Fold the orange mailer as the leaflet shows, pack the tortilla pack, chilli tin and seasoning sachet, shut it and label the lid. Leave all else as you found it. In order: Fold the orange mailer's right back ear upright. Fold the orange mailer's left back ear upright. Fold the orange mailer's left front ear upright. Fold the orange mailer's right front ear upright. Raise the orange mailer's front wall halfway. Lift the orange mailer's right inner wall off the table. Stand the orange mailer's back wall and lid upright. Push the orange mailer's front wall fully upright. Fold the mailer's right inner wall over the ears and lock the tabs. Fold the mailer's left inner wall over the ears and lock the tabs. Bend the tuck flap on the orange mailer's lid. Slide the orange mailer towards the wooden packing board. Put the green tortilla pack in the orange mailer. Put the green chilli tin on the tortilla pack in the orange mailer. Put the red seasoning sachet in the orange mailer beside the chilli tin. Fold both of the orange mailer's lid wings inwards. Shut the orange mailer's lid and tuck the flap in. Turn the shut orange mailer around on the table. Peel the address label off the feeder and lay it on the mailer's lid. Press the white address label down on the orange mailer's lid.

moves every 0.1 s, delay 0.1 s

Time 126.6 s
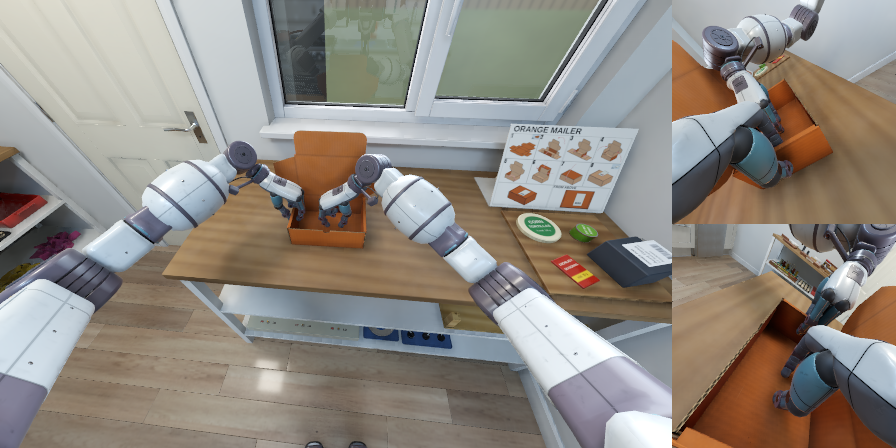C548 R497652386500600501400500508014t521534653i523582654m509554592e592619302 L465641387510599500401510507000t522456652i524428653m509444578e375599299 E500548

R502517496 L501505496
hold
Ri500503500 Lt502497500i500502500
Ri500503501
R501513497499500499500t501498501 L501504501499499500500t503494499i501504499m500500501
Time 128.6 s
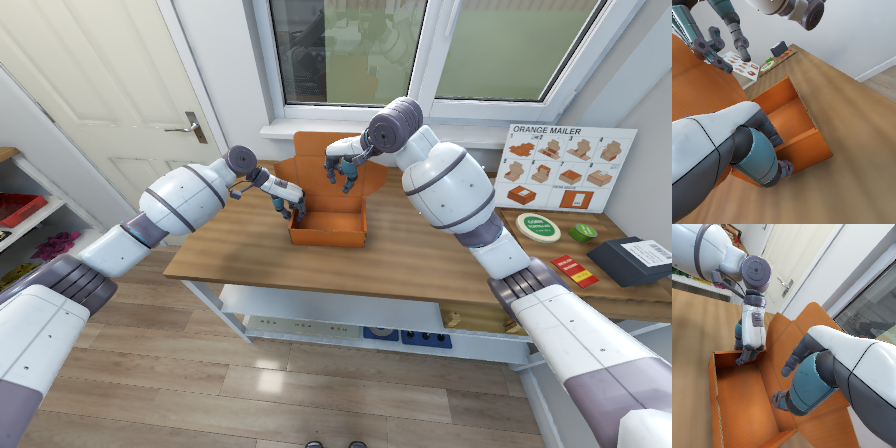C548 R502602384494599509437489577016t521533654i523584655m508554592e599613305 L465642387510599501401510499000t521456652i525432652m509443578e373600297 E500548

R504471507501519501500
R502470511501520501500
R501470515501520500500
R501471520500519500500
R501472523500519500500
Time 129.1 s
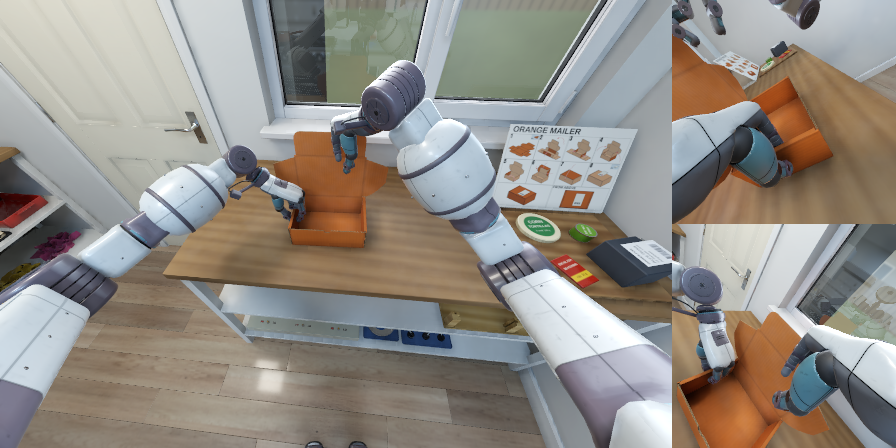C548 R504586388495599513467486593016t521533654i523584655m508554592e592606314 L465642387510600501401510499000t521456652i525432652m509443578e373600297 E500548

R501472526500520499500
R500472528501520499500
R499472530501519499500
R500474528500518499500 Lt504478493i502514495
R500483519500512499500
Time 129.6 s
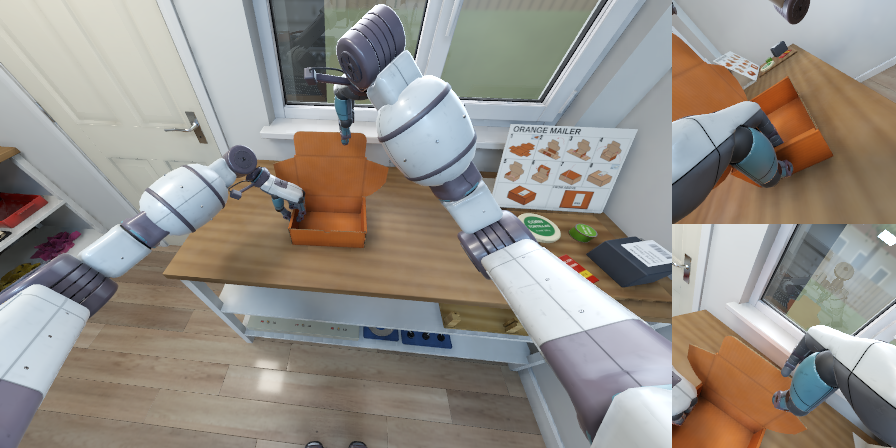C548 R504571402499599514500486599016t521533654i523584655m508554592e580593325 L465642387510600501401510499000t521456652i525432652m509443578e373600297 E500548

hold
hold
Lt503479492i503515494
hold
hold
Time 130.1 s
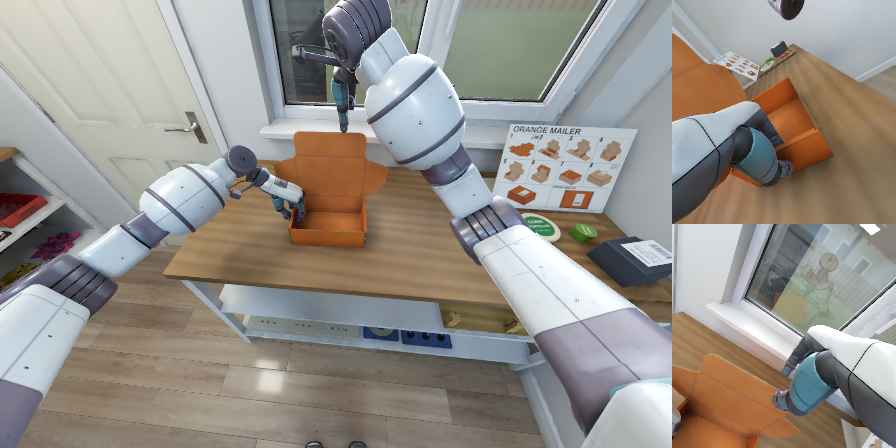C548 R504568404501599514507486599016t521533654i523584655m508554592e578591326 L465642387510600500401510499000t521456653i525432653m509444578e373600297 E500548

R500511504t500505499i500498500
R501520506t500506499i500496500
R502526506t500505500
R502523504500499500500t500503500i500496500
R501520503t500503500i500496500e507509494
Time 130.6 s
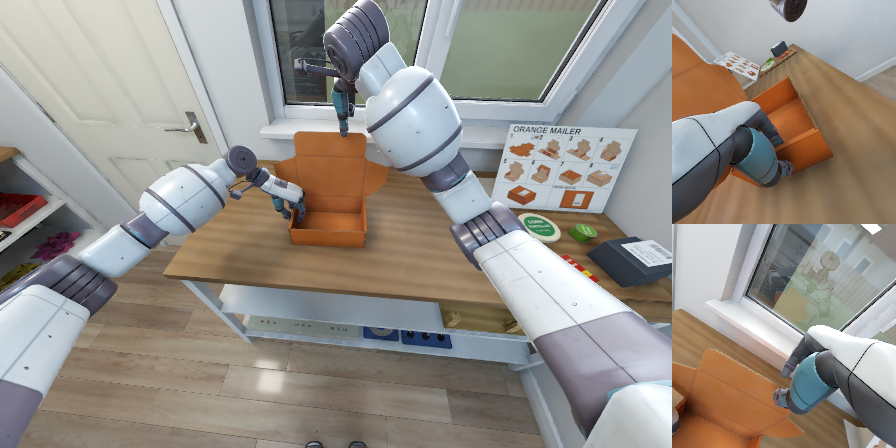C548 R505576406501599514507486599008t522539653i523580655m508554592e579596324 L465642387510599501401510499000t521456652i526433653m509444578e373600297 E500548

R500515502t500504500i500496500
R500510502t500504500i501496500
Rt500504500i501496500
R500502502t499504500i500496500
R500502501t500504500i500496500
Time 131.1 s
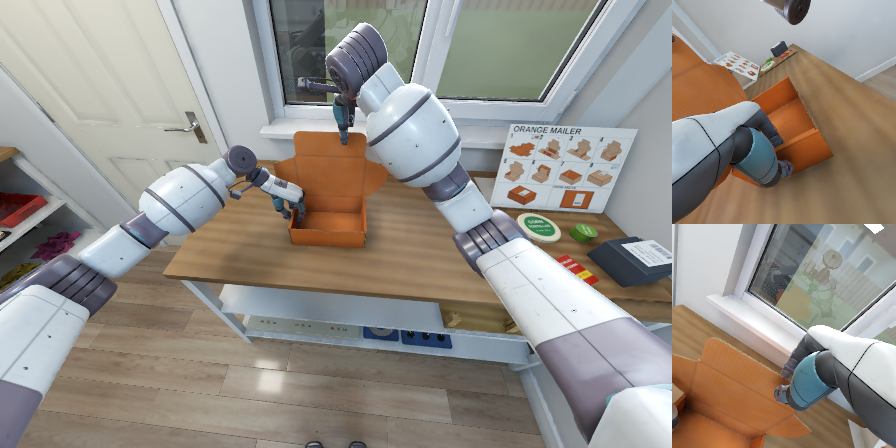C548 R505579406501599514506486599000t522544653i524574655m508554592e581598322 L465642387510599501401510499000t521456652i526433653m509444578e373600297 E500548

Rt500504500i500496500
Rt500504500i501496500
Rt500504500i501495500
R501502500501500500500t500502500i501495500
R500504493508500500500t500504498i500496498
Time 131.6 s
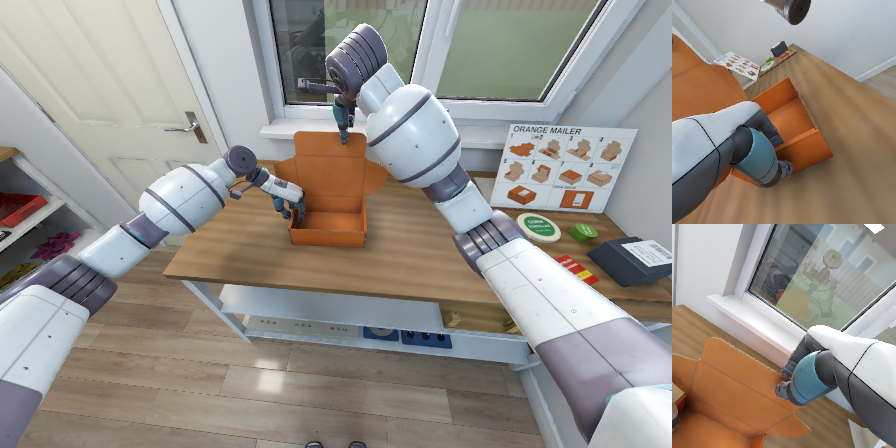C548 R505580406501599514506486599000t522548654i525569655m508554592e581598322 L465642387510599501401510499000t521456652i526433653m509444578e373600297 E500548

R500507485515500499500t501513495i502488495m501500497
R499509481519500499500t502521491i503481491m501500496
R499512484520500499500t502521492i504478491m500500496
R500517494520500499500m500500496
R500523504520500498500m500500496e522522475
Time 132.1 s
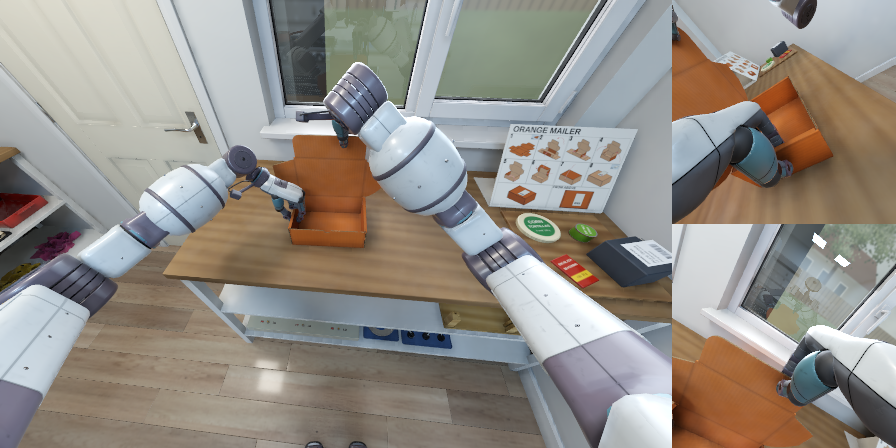C548 R504581400502591541506459591000t521552652i525569655m509554588e590608313 L465642387510599501401510499000t521456652i526433653m509444578e373600297 E500548

R501530514519500498500m500500496e520521475
R502536520517500498500m500500496e516521476
R502540525515499499500
R502538526513499499500i505473489m500500496
R502534525513499499500
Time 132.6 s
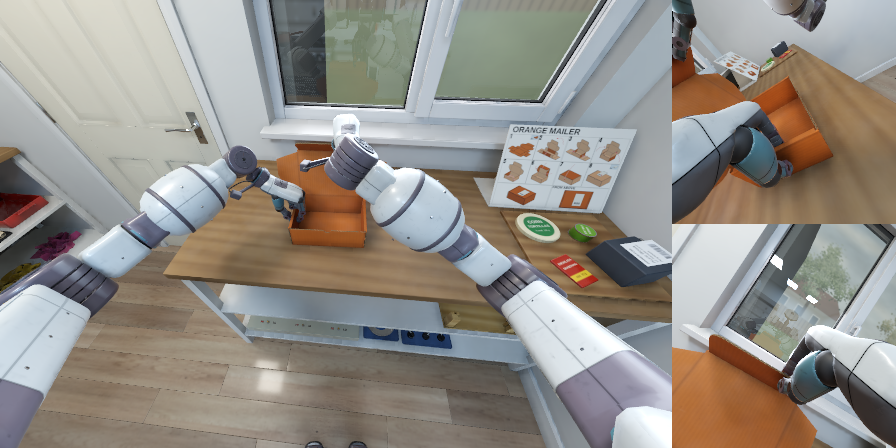C548 R505591408504574568505432573000t522554651i525573656m509554582e597617302 L466642387510599501401510499000t521456652i526433653m509444578e373600297 E500548

R500532524512500499500e501514485
R499534523512499499500t497520491m500502498e499513487
R498534523511499499500e498512488
R499536521510499498500t498521491e496513489
R499534518509499498500e495512491
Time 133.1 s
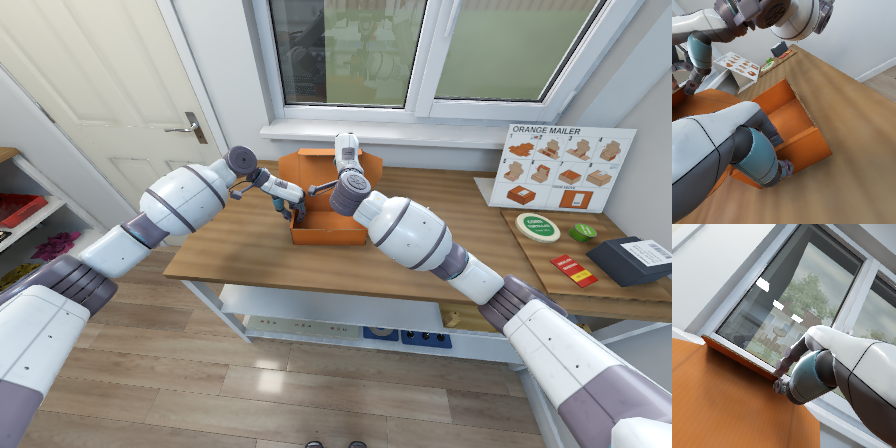C548 R506604419505557582505418557000t527551653i537570656m509556578e595624296 L466642387510599501401510499000t522456652i526432653m509444578e373600297 E500548

R499534515508499499500e495511491
R499528512506498499500e495508493
R498507503500498499500t499522490e501500498
R498484493493499499500t499517493i492477490e506492505
R498470488491499500500t499506498i495494498e508487510
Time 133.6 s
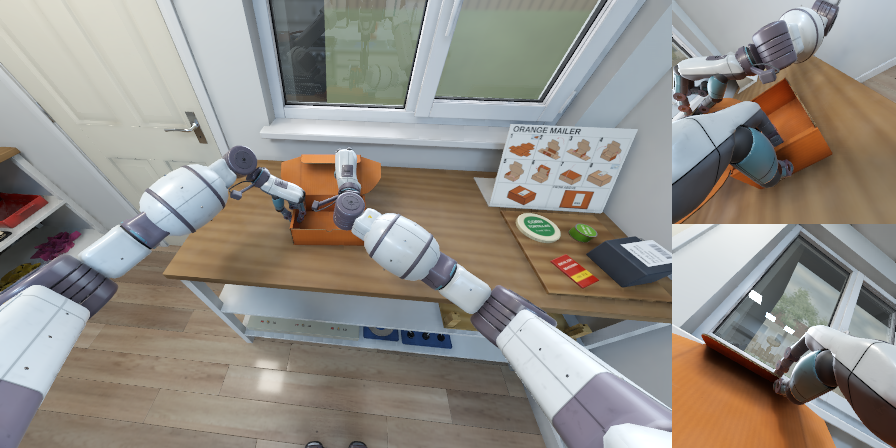C548 R506611424506550586504414550000t528552652i536570656m509556578e594626294 L466642387510599501401510499000t522456652i526432653m509444578e373600297 E500548

R498472489491499500500t500499500i501500500
R499480492492499500500i503500500
R499484494493499499500t501499500i503500500
R498489495495500500500t501499500i501501500
R498490496496500500500t498494500i496503499m500499504
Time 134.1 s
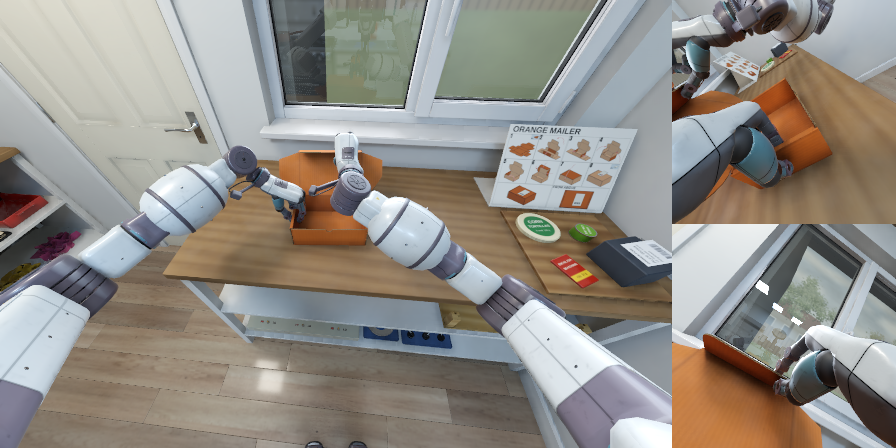C548 R506601419505560580504420560000t527550653i538572656m509556578e596622298 L466642387510599501401510499000t522456652i526432653m509444578e373600297 E500548

R498491497496500500500t496490501i491506499m500498509
R500490497496500500500t495488501i486510498m500498509
R500490497496500500500i488509498m500499509e502492507
R500489495496500500500t498495500i495503500m500500506e502491508
R499483490495500500500i499498501e502491508
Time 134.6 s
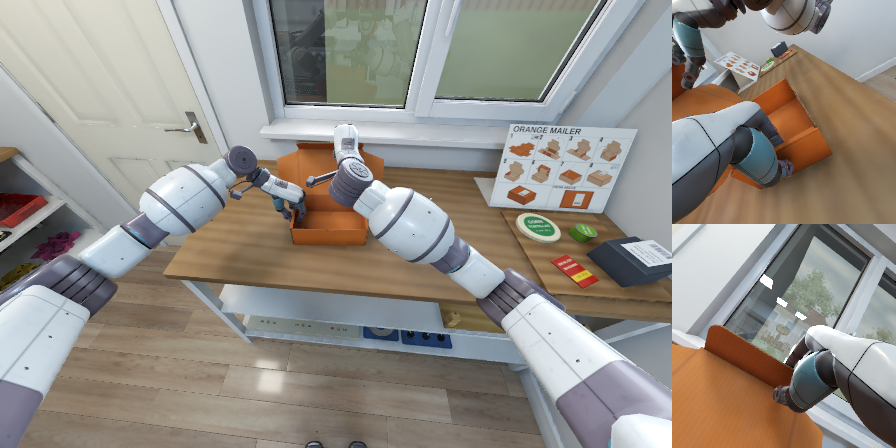C548 R506595416505565576504424565010t523537654i523583654m509554590e596619301 L466642387510599501401510499000t522456652i526432653m509444578e373600297 E500548

R498475483495500500500t499499500e500491508
R498465476495500500500i500498500e499488510
R498463473495500501500m500500501e498488511
R499475482e498491509
R500492494
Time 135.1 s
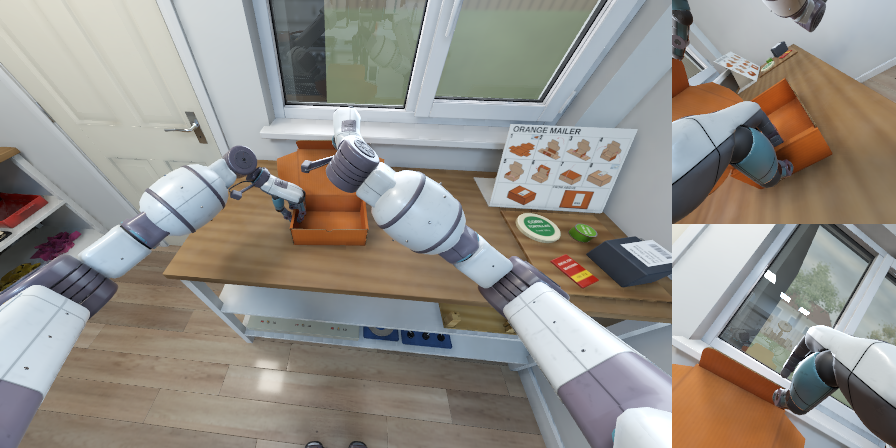C548 R505580405504570571504429570011t522536653i523581655m509554593e596614306 L466642387510599501401510499000t522456652i526432653m509444578e373600297 E500548

hold
hold
R499502502
hold
hold
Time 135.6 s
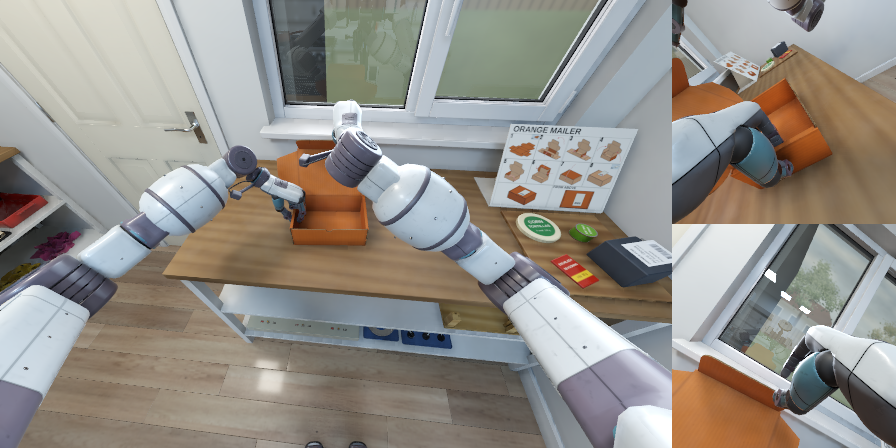C548 R505579404504571571504429571011t522536653i523581655m509554593e596613306 L466642387510599501401510499000t522456652i526432653m509444578e373600297 E500548

R499501501
hold
hold
hold
R503506499497493497500t500499500i500501500 L499505500499502500500
R506510497494486495500 L500502499499503500500
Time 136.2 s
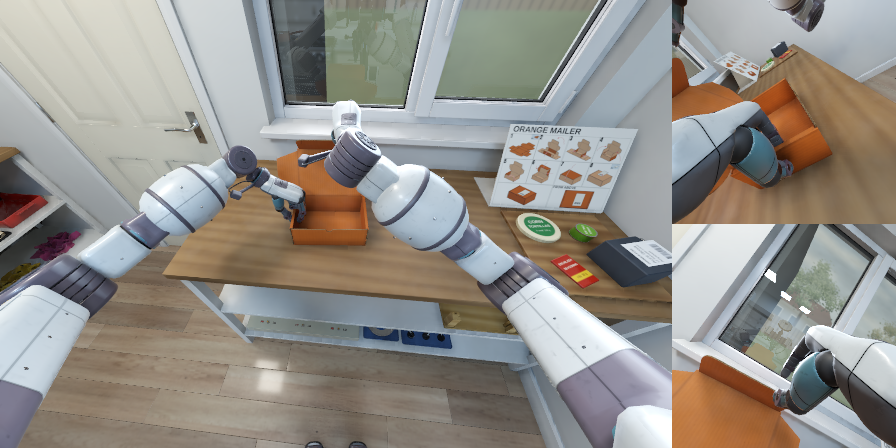C548 R505579403503572570501430572011t522536653i523581655m509554593e598613305 L466642387510599501401510499000t522456652i526432653m509444578e374600297 E500548

R509511496493482494500 L500501498
R509510494493481494500e541480489
R508511493493481494500e541476489
R507511494493481494500
R507512495493480494500
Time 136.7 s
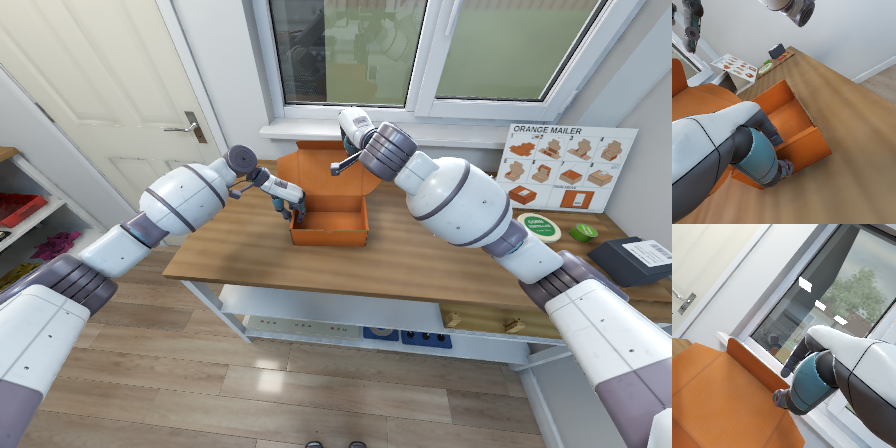C548 R508585400491579560471440575012t522535654i523581655m509554593e616603300 L466642386510599500401510501000t522456652i526432653m509444578e373600297 E500548

R507513495492480494500
R507513495492481495500
R507512495492481495500
R507512495492481494500
R507512495492481494500
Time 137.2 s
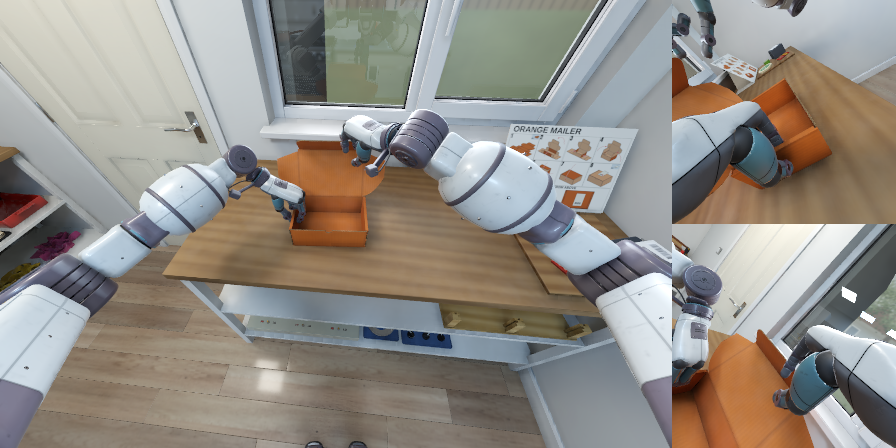C548 R511591397483587546442454567012t522535654i523581655m509554593e629590297 L466642386510599500401510501000t522456652i526432653m509444578e373600297 E500548

R507514495492480495500
R508516495492480495500
R508519495493481494500
R508521495493481494500
R508524495492481494500
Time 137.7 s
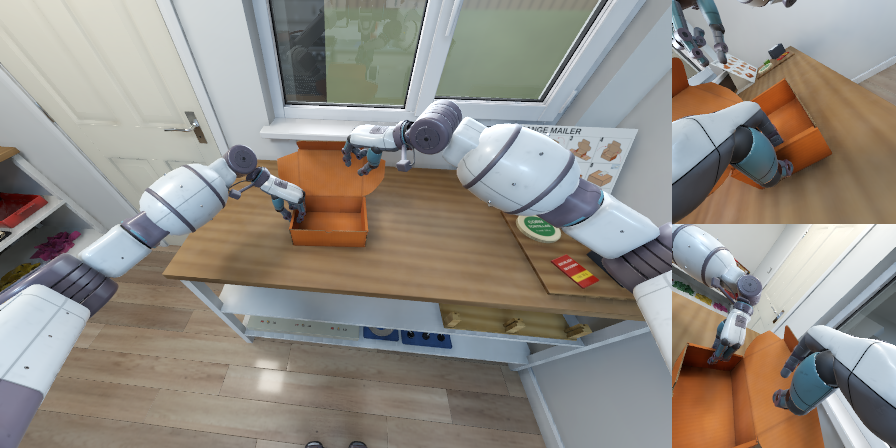C548 R514600393480594529418468548012t522535654i523581655m509554593e634580298 L466642386510599500401510501000t522456652i526432653m509444578e373600297 E500548

R509527496492481494500
R509530496492481494500
R509532496493482494500
R510534495493482494500e489504509
R510535495493482494500t500503500i500497500
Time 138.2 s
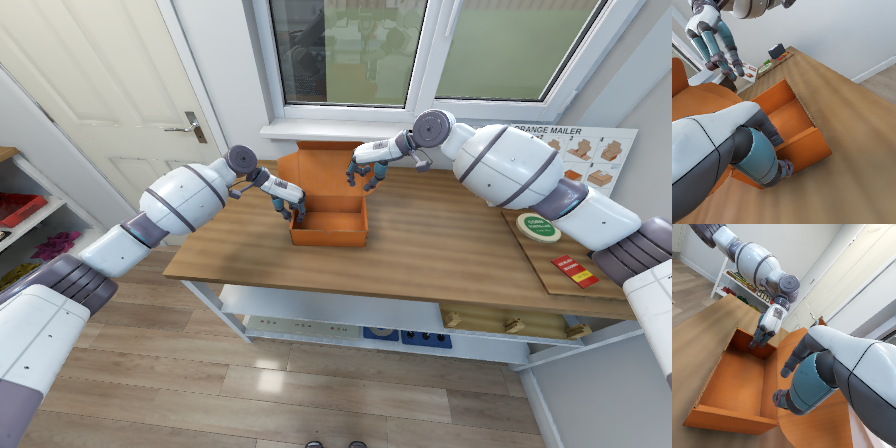C548 R519615390483598511404481522012t522535654i523581655m509554593e631581301 L466642386510599500401510501000t522456652i526432653m509444578e373600297 E500548

R509535496493483494500t500502500i500498500
R507536497494485494500t500507498i500493498m500500499
R504536498496490496500t500502500i500498500m500501500
R502536499t500503499i500496499
R501534499499499499500t501510497i502490497m500500497e496511498
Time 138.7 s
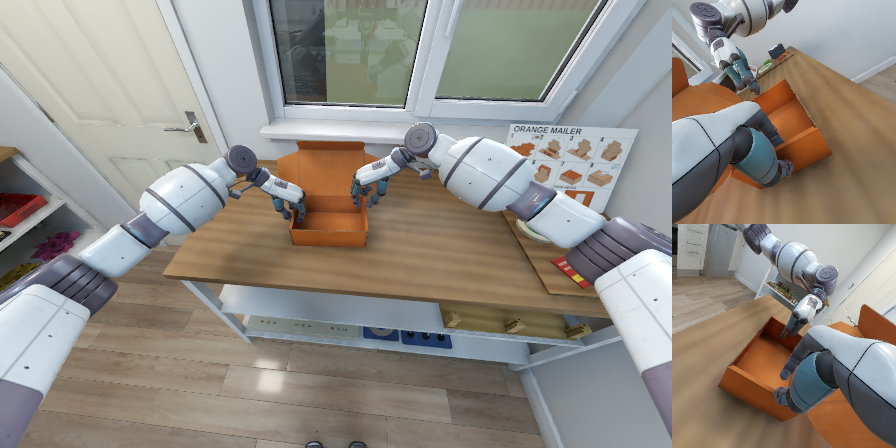C548 R522633388489599500401489502005t522540653i524576655m509555593e624587304 L466642386510599500401510501000t522456652i526432653m509444578e374600296 E500548

R501530499t500498500i500500501m500499500e497509498
R499523500i500501502m500500501e497507498
R498517500i499501502
R499510501i500495500
R500506500i501494500
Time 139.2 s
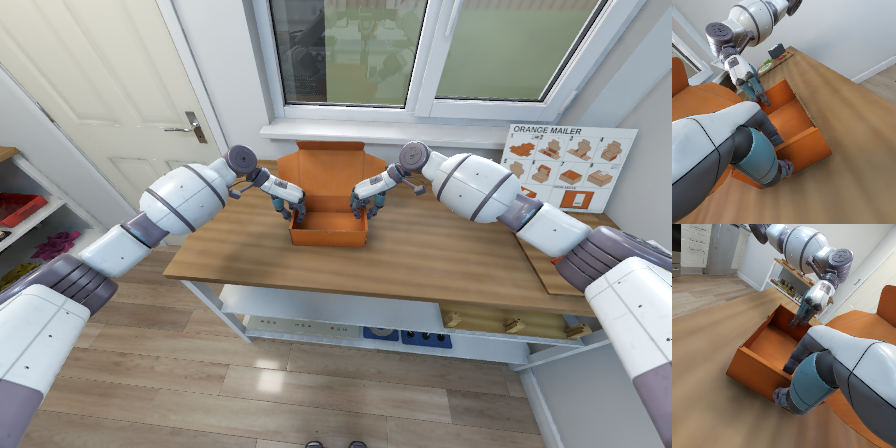C548 R522643388489599500401489502005t522537653i524572655m509555592e623590304 L466642386510599500401510501000t522456652i526432653m509444578e374600297 E500548

R501506500i501494500
R501507500i501495500
R501507500t500509498i501492497m500499500
R501507500t501518495i502485493m500499497
Rt502524492i504481490m500500497
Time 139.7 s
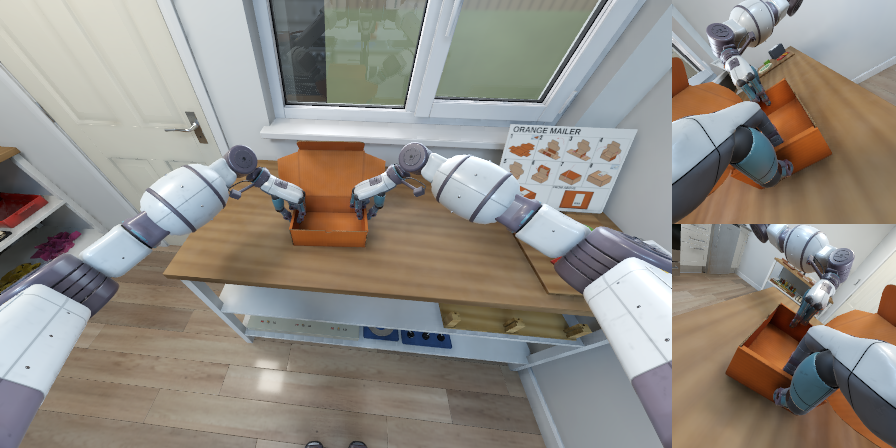C548 R522644388490599501401490501001t522538653i525563654m509555589e623590304 L466642386510599500401510501000t522456652i526432653m509444578e374600297 E500548

Ri503483492m500500497
R502505499t502522493m500500497 L502501500
R508505495499499500500m500500496 L508501496
R515504494 L516501491500499500500
R520504492500498500500t504520494m500500496 L521501489500498500500
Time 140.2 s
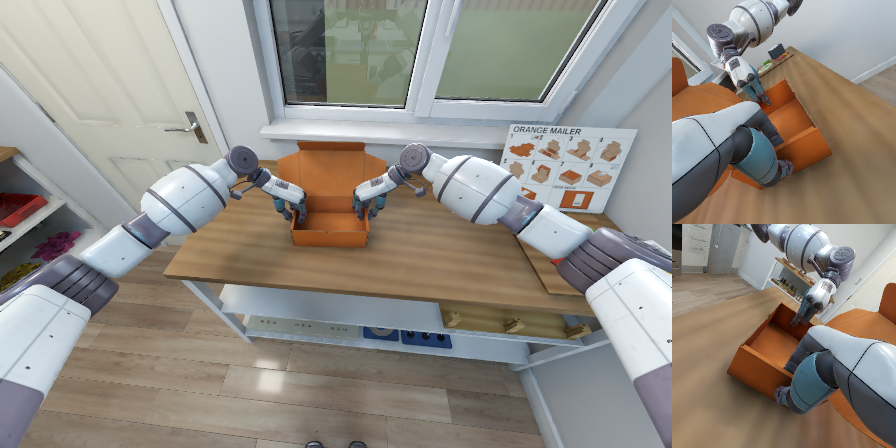C548 R525644387490600500400490501000t521541652i525565654m509556583e625590302 L468642384510599500401510501000t522456652i526432653m509444578e374601296 E500548

R520504492500498501500 L521501488
R513504494m500500497 L514501492
hold
hold
hold
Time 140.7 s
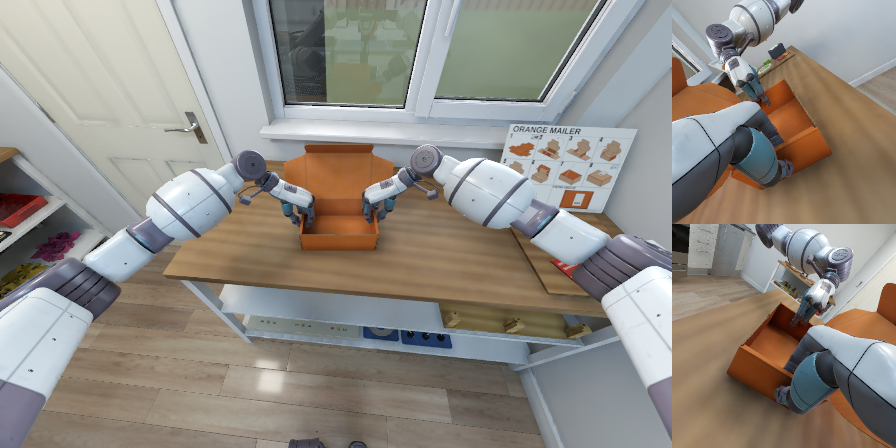C548 R530644385489599500401489499000t521541652i525564654m509556579e628590299 L473642381510600500401510499000t522456652i526432653m509444578e374602296 E500548

hold
B500499499
B500495495
B500489489
B500482483
B500476477
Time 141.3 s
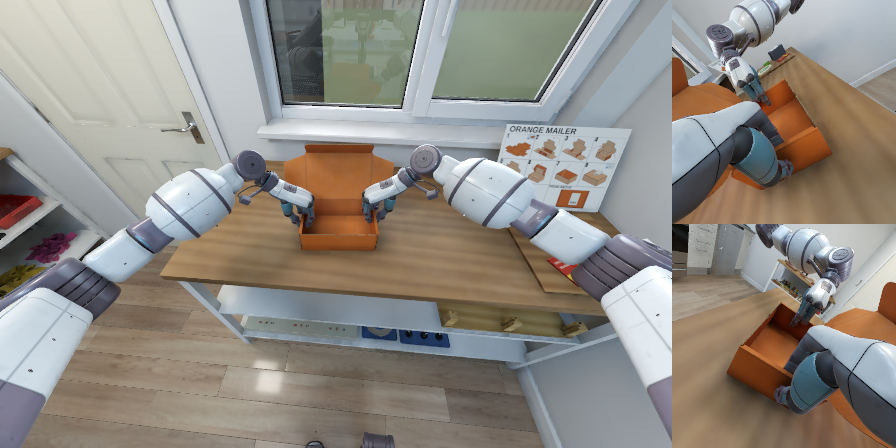C548 R530644384490599500401490499000t521541652i525565654m509556579e631590298 L474642381511599500401511499000t522456652i526432653m509444578e377602297 E500548

B500471473
B500467469
B500465466
B500463464
B500462463
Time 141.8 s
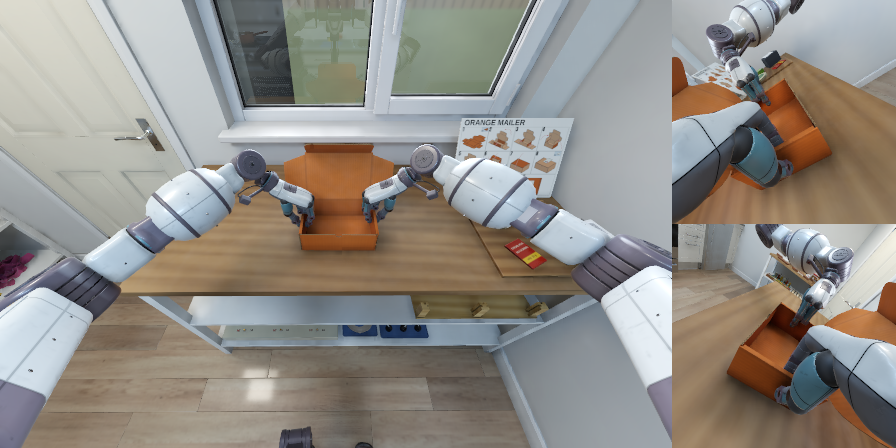C548 R530644385489599500401489499000t521541652i525565654m509556579e631590297 L473642381510599500401510499000t522456652i526432653m509444578e378602298 E500548

B500462464
B500463465
B500466467
B500469470
B500473474
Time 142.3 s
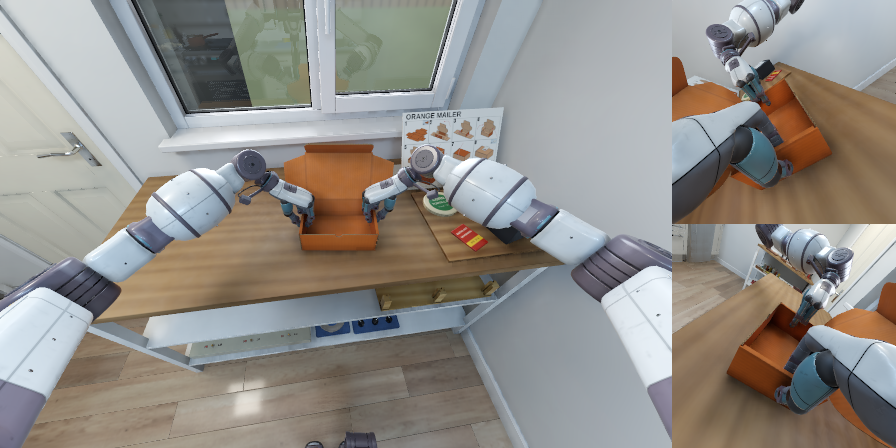C548 R530644385489599500401489499000t521541652i525565654m509556579e630590298 L473642381510600500400510499000t522456652i526432653m509444578e376602297 E500548

B500478479
Rt505520494m500500499 B500484484
B500490490
hold
hold
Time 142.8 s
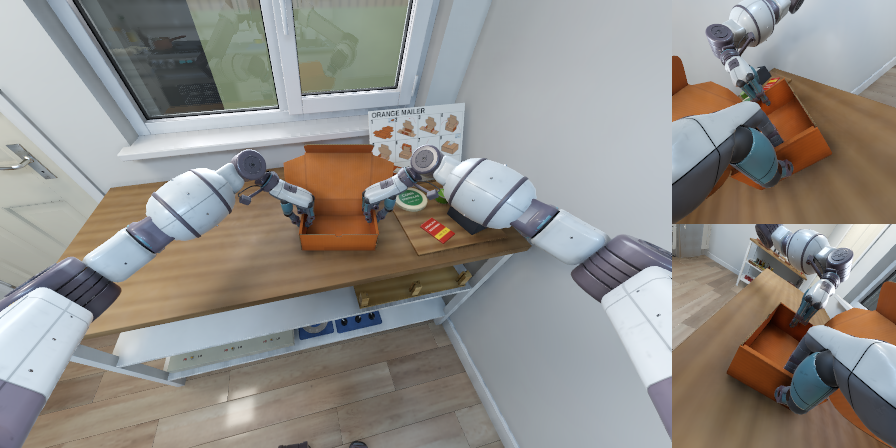C548 R530644385489599500401489499000t521541652i525565654m509556579e627590299 L473642381510600500400510499000t522456652i526432653m509444579e374602296 E500548

hold
hold
Lt501480493i502516493
hold
hold
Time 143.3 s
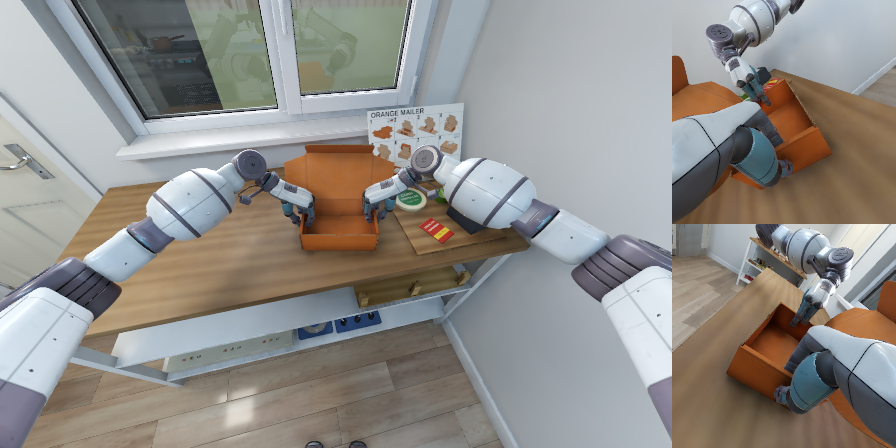C548 R530644385489599500401489499000t521541652i525565654m509556578e628590299 L473642381510599500401510499000t522456652i525432653m509444579e374602296 E500548

R500501499t503515496i502487495 L500500502t501486496i502511496
R500501498t501504499i501496499 L500500503500501500500t501496499i501503499
R499502497500501500500t500499500i500501500 L501500503t501500500i500499500
R499503496 L501500503t500501500
R499503495 L501500502500501500500i500499500
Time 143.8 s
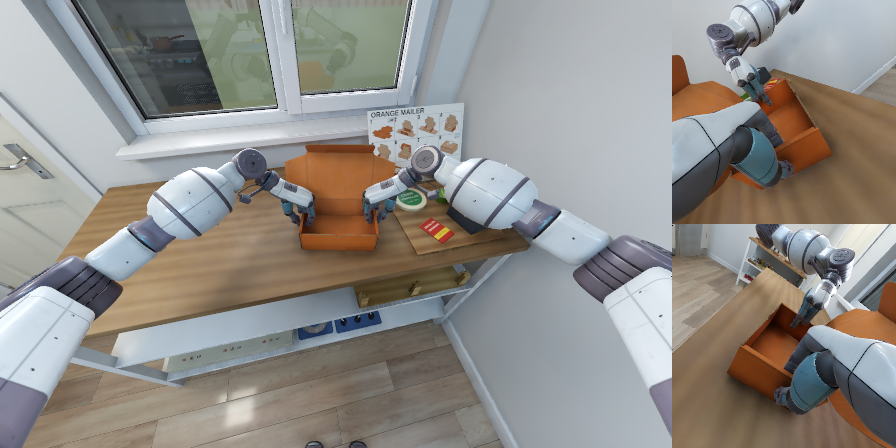C548 R530644383490599500401490500002t520538653i525566654m509556578e629590298 L474642382510599500401510500000t522458653i525430653m509444579e375602296 E500548

R499502496t501500500i500501500 L501498502i500501500
R499502497500501500500t501498500i500503500 L500487502t500500499i500498500
R500500497t501499500m500500502 L500475501t500505499i499494500m500500502
R501488497t501496500i499506500 L499467501t500509500i498489501m500501506
R501474498t500493500i498512500m500499506 L499466500t500509500i498490501m500501505
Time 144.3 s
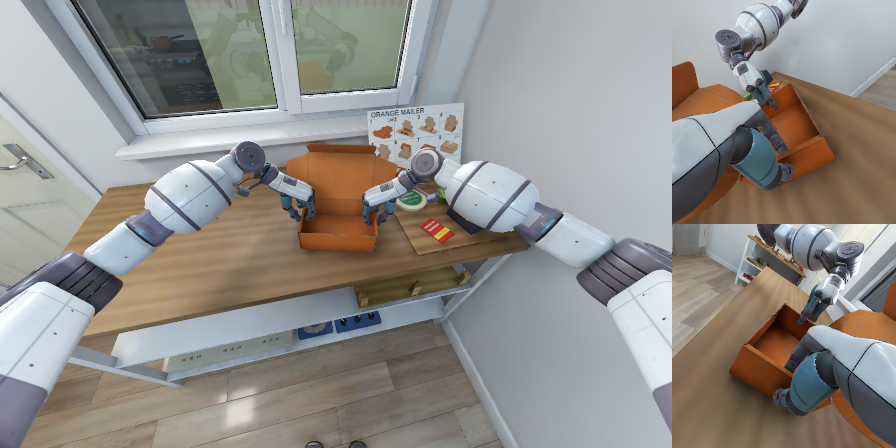C548 R530643381490599500401490501006t521536653i525570654m509556580e630590297 L474634382510599500401510501009t521464652i524424654m509445581e375599298 E500548

R501467500i498513500m500500506 L499466500t500504501i499493501m500501508
R501467500t500497501i499509501m500501506 L499469500m500500506
R501467500t500500501i499504501m500501505e504485504 L499482500m499500506
R501469500t500502500m500500503e504485504
R501480500t500503500m500500503 L500499500m500500503
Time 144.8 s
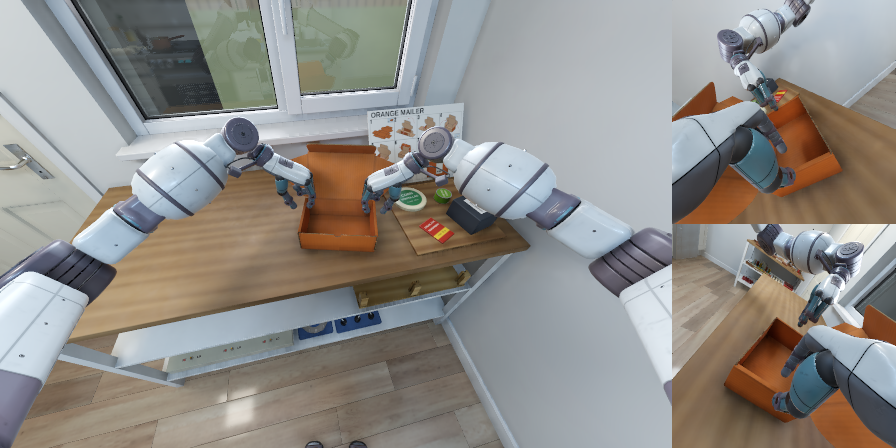C548 R530626382490599501401490501018t521531653i523583655m509556588e632583298 L473622382510599500401510501016t521468653i523417655m508446591e374595301 E500548

R500493500t500502500 Lm500500502
Rm500500502
Rm500500502
hold
Rm500499502
R500500499 L500500499
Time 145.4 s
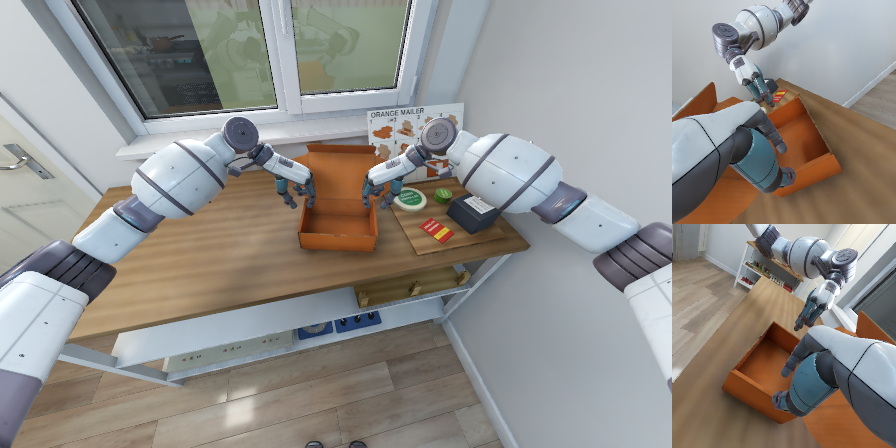C548 R530624382490599500401490501016t521533653i523583655m509555592e632582299 L473621382510599500401510501016t521468653i523417655m508446593e374595301 E500548

R501500498 L500499498
L500499498
hold
R500500500
hold
Ri500501500
Rt500494501i500509500m499501503
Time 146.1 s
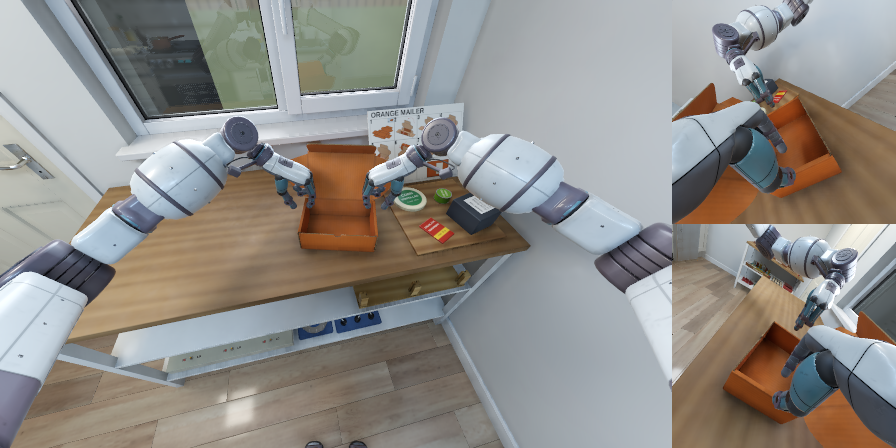C548 R531624381490599500401490501016t521533653i523583655m509555593e633582298 L473621382510599500401510501016t521468653i523417655m508446593e374595300 E500548

Rt499472502i499530498m498511522
Rt497448495i502554489m496547545
Rt499439482i503560479m495588537
Rt501452477i508545478m499585515
Rt501474482
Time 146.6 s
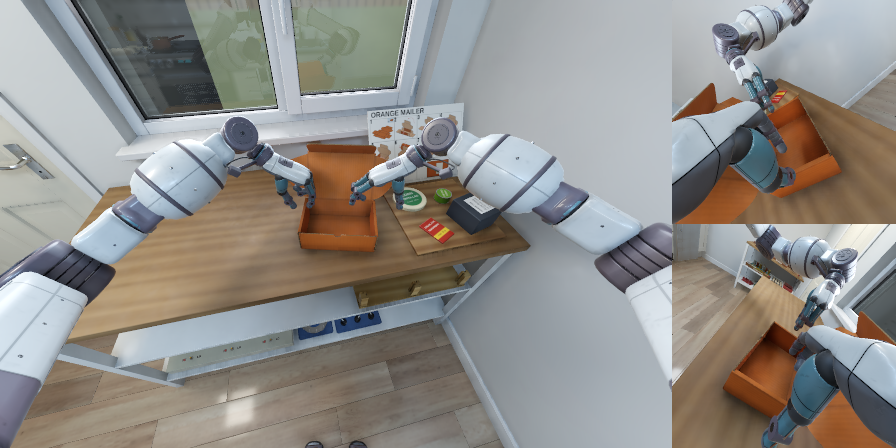C548 R531624381490599500401490501119t520466641i526651637m504635641e633582298 L473621382510599500401510501016t521468653i523417655m508446593e374595300 E500548

Rt501489490m502522493
Rt501496495m501511495
hold
R501500500t500501500i500499502m500500501 Lt500501500i499498500
R518499497500506499500t500505504i500495505m500495506 L497495500499494497500t500502500
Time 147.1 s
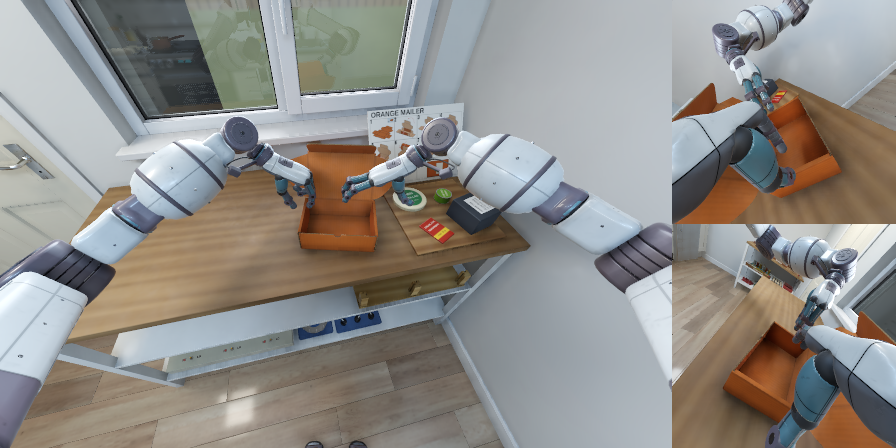C548 R531624381490599500401490501119t521456630i530659631m506659633e633582298 L473621382510599500401510501016t521468653i523417655m508446593e374595300 E500548

R539499494499514498500t500507508i500492508m500491509 L494488500498487495500e485497488
R554498492499519498500t500510509i500490509m500490509 L491483499497482494500t500501500i500499500
R557497491499519498500t500511508i500493505m500494504e537483460 L492481497498481494500
R556498492499519498500t500504503i500493505m500494504e534482461 L491482497498480494500
R553499495499519497500e529482464 L490482499498480494500
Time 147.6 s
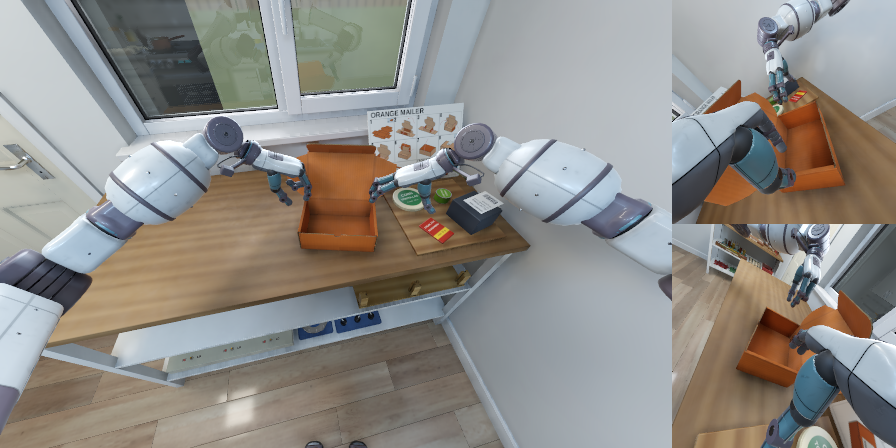C548 R555623378493600501405493530119t521468641i530648642m506648643e649576282 L470613381519598500406519472019t521469653i523415655m508446593e364593293 E500548

R546502503498519497500t500499500m500498502e520487473 L490483499497481494500
R539503513499518498500t500501500e512490484 L491482498497481493500
R530507525499518498500 L491482498497481494500
R522510535499518497500t500502500 L491483498498481494500
R513511545499518497500i500498501m500499500 L491481498498481494500
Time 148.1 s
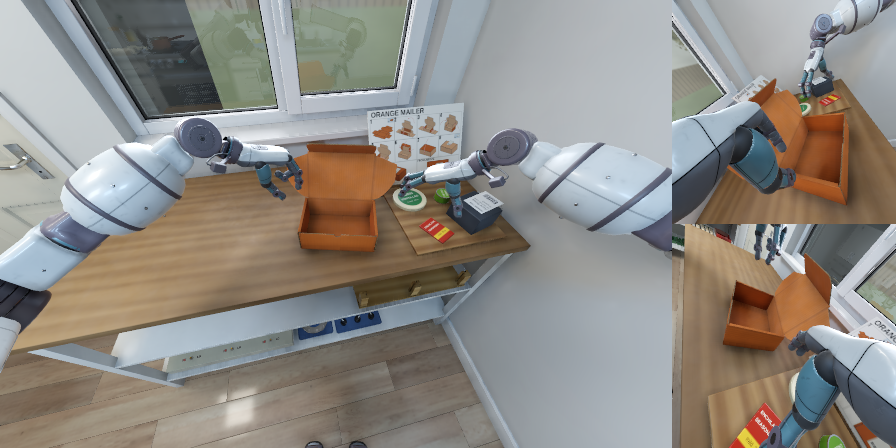C548 R574625386497600500419498559119t522469642i530645644m506646645e653572275 L465604380529596503423525441019t521469653i523415655m508446593e356590284 E500548

R507514552499517497500i499500500m500500499 L490482498498481494500
R500517553500514497500t500501501i500501500m499500500 L491482498497481494500
R494520552500510497500i500501500m500501500e471510536 L491482498497481494500
R488523550501506498500e467510538 L492482497498481494500
R484524548 L491482497498481494500
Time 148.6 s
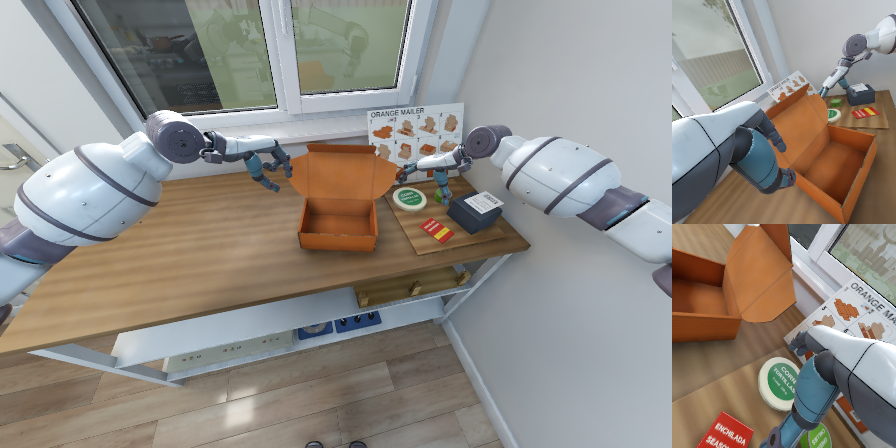C548 R574634411501600497434502575119t521471643i530645644m506646645e640577292 L461594379537593510450528418019t521469653i523415655m508446593e349587276 E500548

R486518533m500499500 L491482497498481494500
R493508515 L491484498497481494500
R498500503 L491485498497482493500
L490488499496483492500
L487493503495485492500
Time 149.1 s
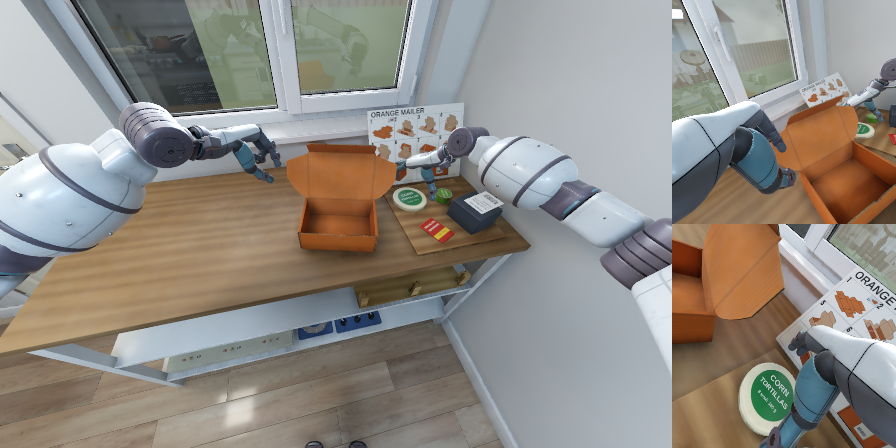C548 R571639420501600498435502576119t521471643i530645644m506645645e633580299 L456586379543588518482528406019t521469653i523415655m508446593e347587272 E500548

L485499506493486491500
L483503509493488490500
L482507510492489489500
L480511512492491487500
L478514513492492486500e496502488
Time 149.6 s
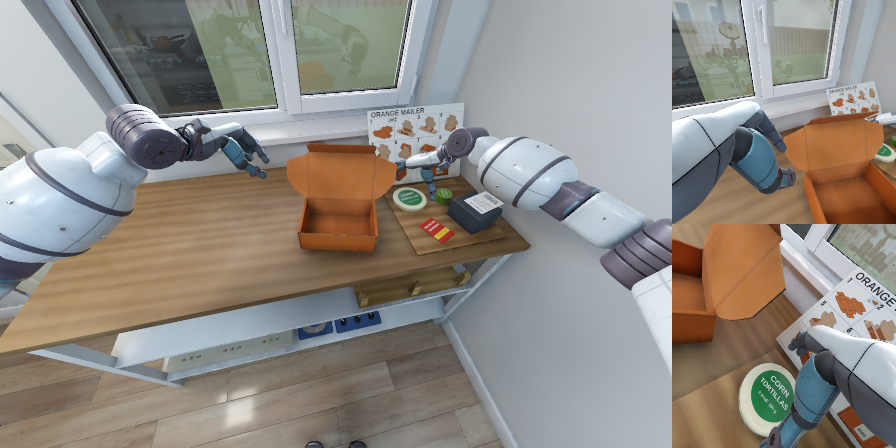C548 R571639420501600499434502575119t521471643i530645644m506645645e633580299 L448588383556581516506515401019t521469653i523415655m508446593e346588267 E500548

L477519515491494485500e496503487
L476522518491495484500e498505489
L475525519490495483500
L475527519490495483500
L475525519491496483500
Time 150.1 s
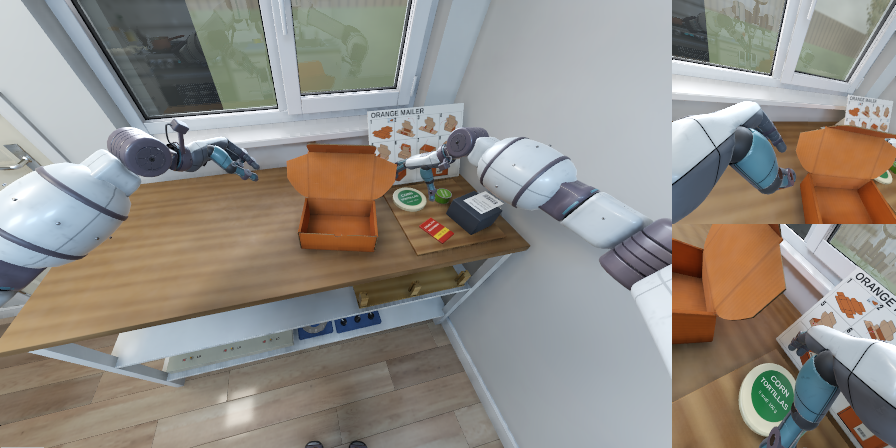C548 R571639420501600499434502575119t521471643i530645644m506645645e633580299 L436600393578563509517492402019t521469653i523415655m508446593e345592263 E500548

L476525518491496483500
L483518512494497488500
L492508505497498495500
hold
hold
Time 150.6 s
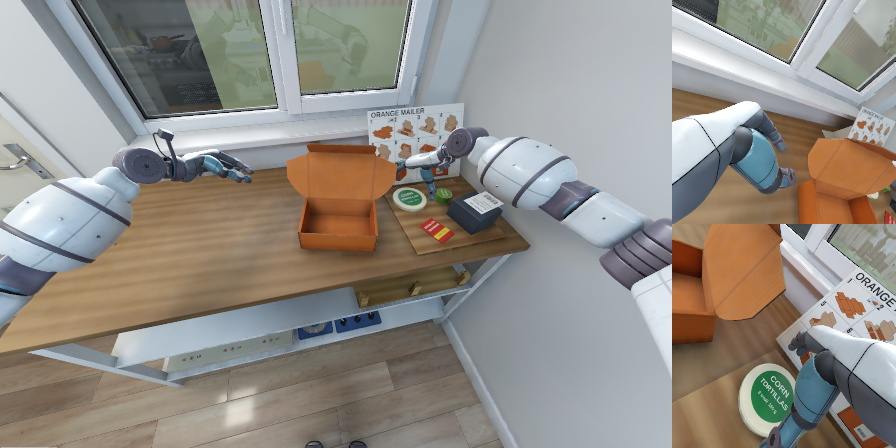C548 R571639420501600499434502575119t521471643i530645644m506645645e633580299 L431605397585552507518482403019t521469653i523415655m508446593e347596262 E500548

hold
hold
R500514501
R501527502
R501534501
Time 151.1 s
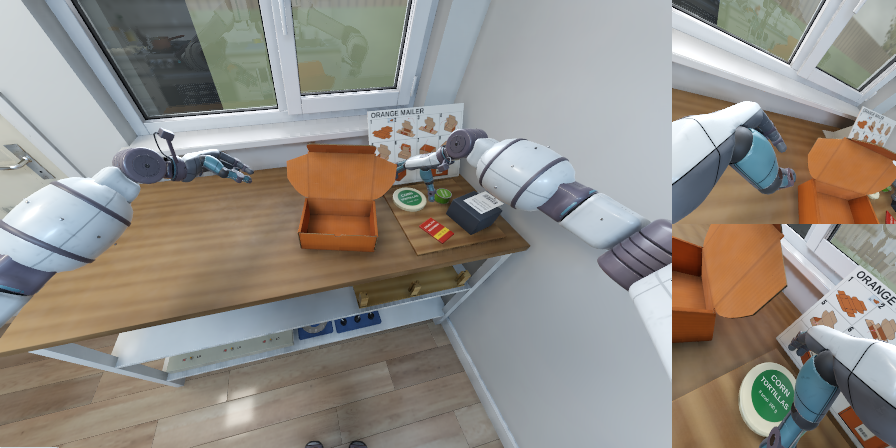C548 R571645420501600498434502575119t521471643i530645644m506645645e632582299 L431605397585552507519482403019t521469653i523415655m508446593e347596262 E500548

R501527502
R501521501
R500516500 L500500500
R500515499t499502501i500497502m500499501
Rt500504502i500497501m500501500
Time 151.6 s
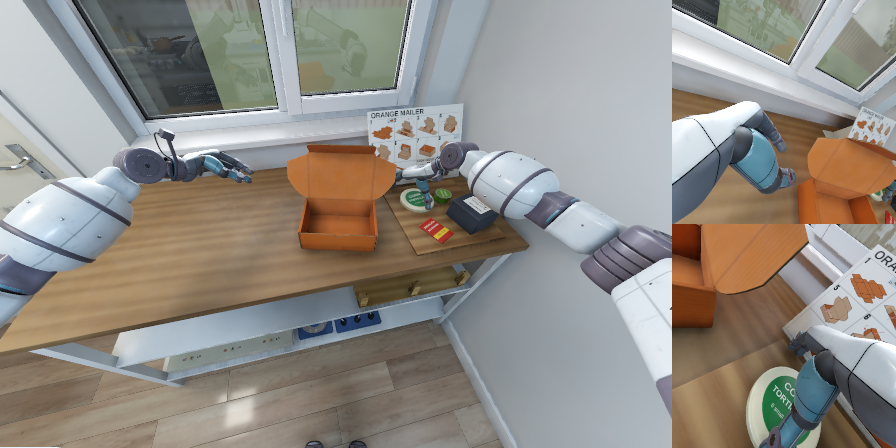C548 R572652422504600496434505575119t520470642i530644645m506645645e630585301 L431605397585552507519482403019t521469653i523415655m508446593e347596263 E500548

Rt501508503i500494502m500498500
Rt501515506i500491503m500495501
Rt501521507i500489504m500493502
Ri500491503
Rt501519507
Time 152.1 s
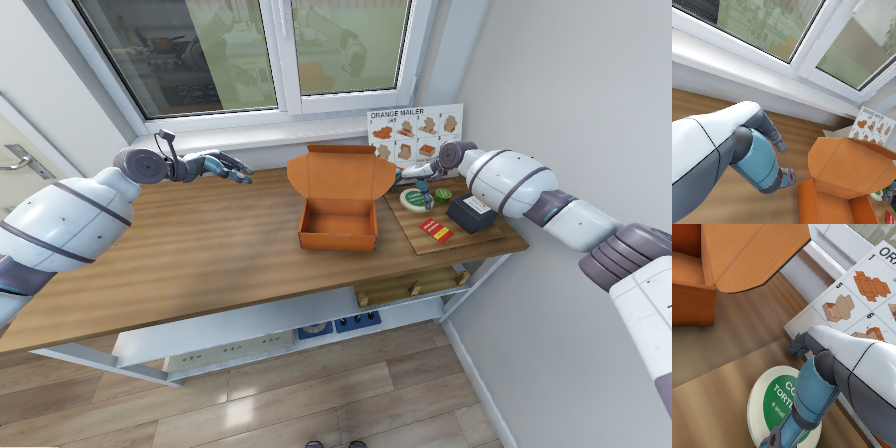C548 R572652421504600496435506576119t521474643i530634648m506639646e629585302 L431605397585552507519482403019t521469653i523415655m508446593e347596263 E500548

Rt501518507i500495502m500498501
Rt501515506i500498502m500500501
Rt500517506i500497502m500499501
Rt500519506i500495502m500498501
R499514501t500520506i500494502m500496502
